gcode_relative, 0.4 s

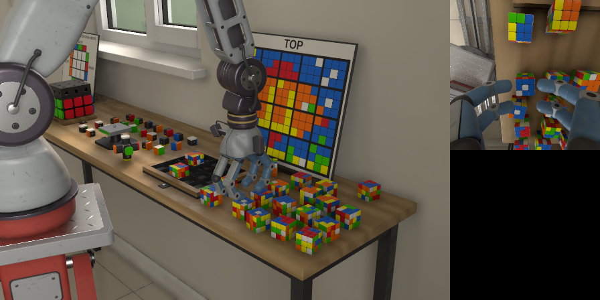R 342 -417 833, 0 -1 -100, 42 -91 1, 35, tips 18 -25 130, 18 25 131, -18 25 130, -18 -25 131. Base. Camera -568 -62 1286, 89 -31 -34, -34 -94 -2

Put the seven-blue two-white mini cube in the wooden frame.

G91 G1 X-0.5 Y-1.2 Z-21.1 A0.1 B0.3 C-0.5 S31.1
M100 (thumb) 0.0 2.3 0.0
M100 (index) 0.0 -2.6 0.1
M100 (middle) 0.0 -1.1 0.1
M100 (ring) 0.0 1.8 0.1
